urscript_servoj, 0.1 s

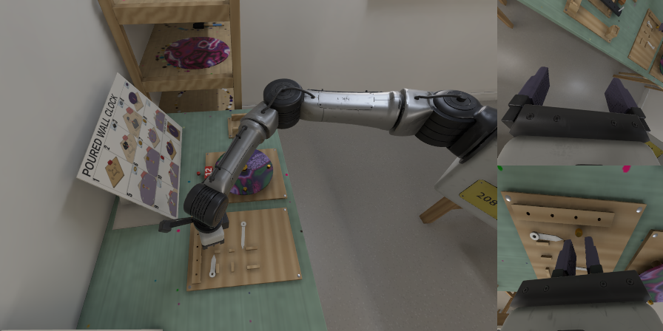R joints 83 58 -94 80 85 -76 -138, 584 -454 44, 8 -3 -100, -34 -94 0, 19. L joints 70 52 -44 127 81 -89 -129, 467 191 274, 43 -39 -81, -35 -90 25, 94. Torso joints 337. Base. Camera 659 -209 659, -40 -47 -79, -76 64 1
servoj([1.4489, 1.0203, -1.6424, 1.3884, 1.4837, -1.3205, -2.4103]) # right
rq_move(205) # right
servoj([1.2257, 0.9050, -0.7756, 2.2247, 1.4171, -1.5537, -2.2439]) # left
rq_move(0) # left
set_torso([0.337])
set_base([0.000, 0.000, 0.0000])

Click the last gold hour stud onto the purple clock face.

servoj([1.4202, 1.0133, -1.6435, 1.3728, 1.4751, -1.2918, -2.4155]) # right
set_base([0.000, 0.000, -0.0004])
